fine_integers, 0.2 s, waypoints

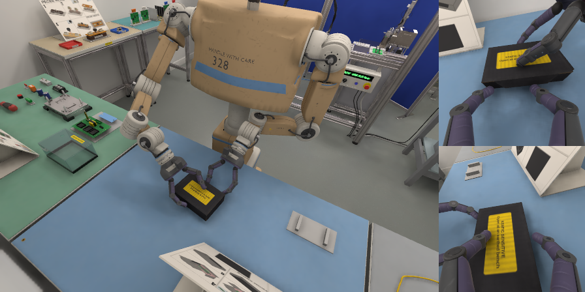R 440 19 41, 13 73 -67, 94 -30 -16, 72, tips 0 -45 146, 0 44 146. L 357 68 22, 80 -15 -59, -24 -97 -7, 63, tips 0 40 146, 0 -39 147. Base. Camera 794 249 682, -66 -28 -69, -44 90 6
44042,1884,4132,-20137,-13628,-7512,7230,0,-4491,14635,0,4399,14648,35744,6787,2195,27323,-3809,14099,6277,0,4005,14602,0,-3932,14655,0,0,0

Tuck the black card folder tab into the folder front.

43900,1790,3628,-20284,-13619,-7358,7225,0,-4406,14659,0,4399,14647,35746,6767,2118,27407,-3639,14115,6197,0,4018,14615,0,-3903,14639,-7,1,1
